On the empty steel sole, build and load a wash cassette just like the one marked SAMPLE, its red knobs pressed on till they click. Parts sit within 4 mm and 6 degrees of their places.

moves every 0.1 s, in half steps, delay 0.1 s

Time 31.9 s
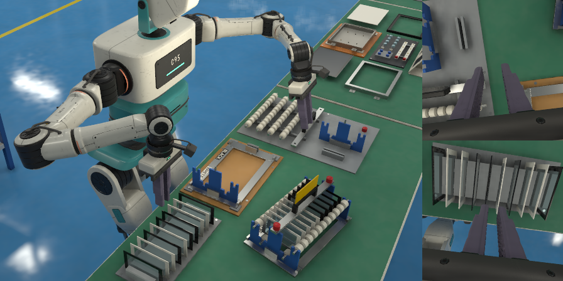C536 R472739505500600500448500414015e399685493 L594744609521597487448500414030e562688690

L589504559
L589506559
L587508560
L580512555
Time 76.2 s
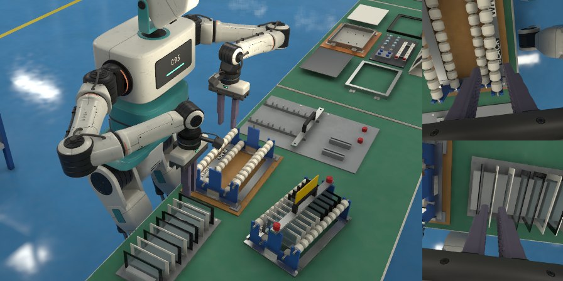C536 R492751528500600499448499414015e428688489 L523744611500600499414500551037e564688673

R520536525 L554498589e481500628
R508522509 L554502586e470504625
R501510502 L564504578e460502613
L575506567
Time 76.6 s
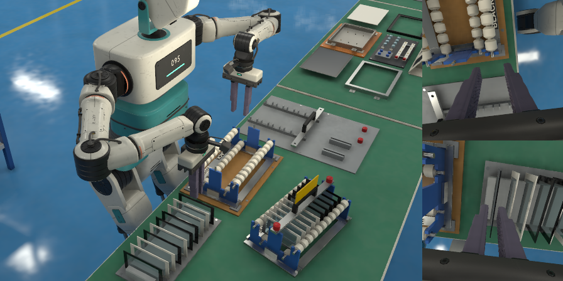C536 R495757531500600500448500414015e433691489 L536744629500600499414500552037e558689701

L586510553
L593512542
L598512532
L600514526
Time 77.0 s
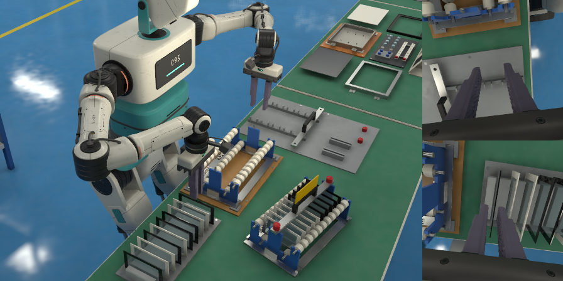C536 R494757531500600500448500414015e432690489 L556747639499600500414500551037e550690714

L601514524
L602514523
L601514521
L600516519
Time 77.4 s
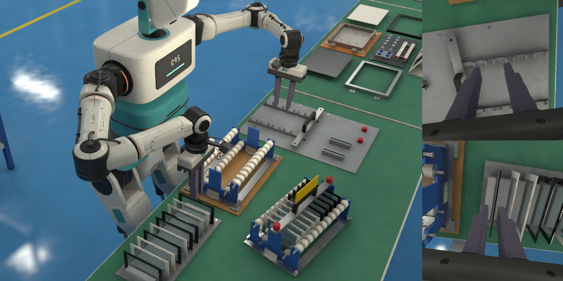C536 R494757531500600500448500414015e432690489 L575749644499600500414499551037e550690715

L598520520
L596524519e516498476
L581532514e513504478
L562538510e513508478
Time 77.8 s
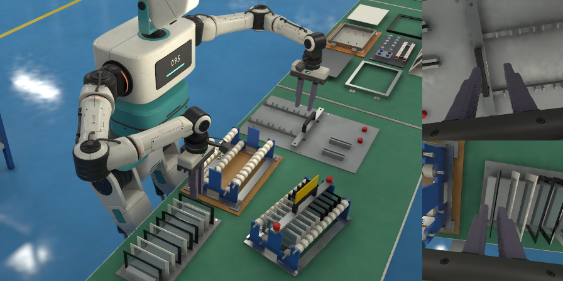C536 R495757531500600500448500414015e432690489 L598755650499600500414499551037e553692709

R500502500 L535534504e508506486
L512520497e503510493
L502510496e498508501
hold
